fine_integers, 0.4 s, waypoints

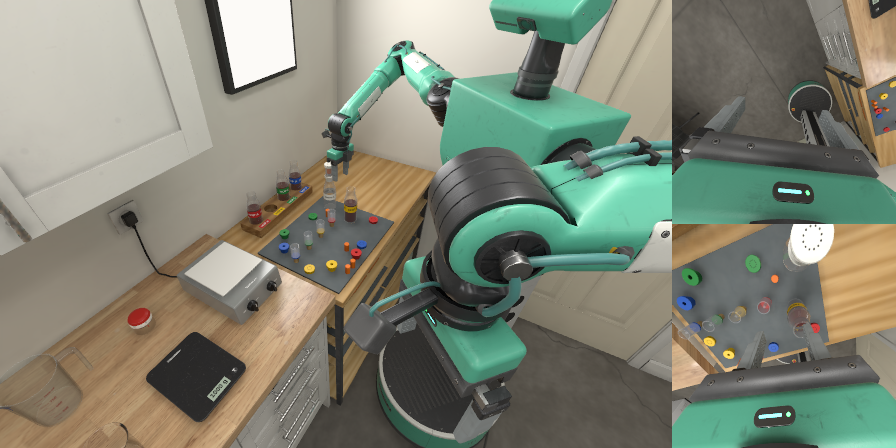R 330 -508 244, 0 0 -100, -85 -53 0, 56. L 541 450 589, 0 0 -100, 0 -100 0, 110. Base. Camera 689 583 932, -23 -74 -64, -95 30 -1
33006,-50803,24407,27490,-15148,47,5588,54133,44978,58910,31409,-1,-28,11000,0,0,0

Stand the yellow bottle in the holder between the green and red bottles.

28657,-49740,21211,27507,-15164,-26,5588,54141,44983,58878,31417,0,-26,11000,0,-1,-2
